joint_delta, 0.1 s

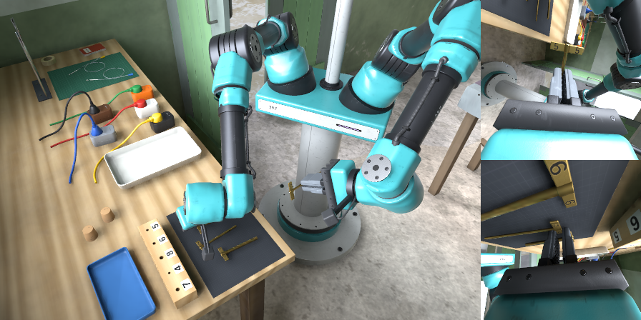R joints -14 71 61 -36 83 -21, 741 -127 20, -29 -40 -87, 81 -58 0, 9. L joints 2 43 86 48 69 -43, 629 128 168, -10 -90 -42, -23 -39 89, 4. Camera 1178 256 757, -64 -35 -69, -46 89 -3

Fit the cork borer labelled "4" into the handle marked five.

R496487499506507494492 L500500500500500500496
